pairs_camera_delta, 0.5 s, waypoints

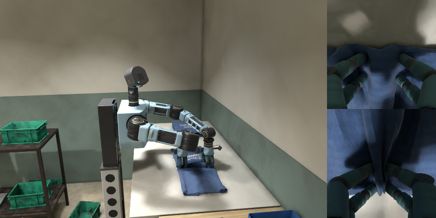R 123 376 1572, 2 96 27, 10 27 -96, 10, tips 19 -15 129, 19 11 128, -19 13 129, -19 -14 129. L 294 368 1584, 2 96 26, 10 26 -96, 48, tips 19 32 131, 19 -32 130, -19 -31 130, -19 31 130. Base. Camera 801, -2 -96 -27

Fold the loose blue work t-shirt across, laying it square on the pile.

R: position x=+0 y=+3 z=+1 rotation rx=-0.5 ry=+0.0 rz=+0.2 grip=+22 thumb thumb_x=+0 thumb_y=-11 thumb_z=+1 index index_x=+0 index_y=+14 index_z=+3 middle middle_x=+0 middle_y=+13 middle_z=+2 ring ring_x=+0 ring_y=-13 ring_z=+2 | L: position x=+0 y=+3 z=+1 rotation rx=+0.0 ry=+0.0 rz=+0.1 grip=-48 thumb thumb_x=+0 thumb_y=-22 thumb_z=-3 index index_x=+0 index_y=+28 index_z=-6 middle middle_x=+0 middle_y=+28 middle_z=-6 ring ring_x=+0 ring_y=-29 ring_z=-5 | base forward=+0 left=+0 turn_left=+0.0
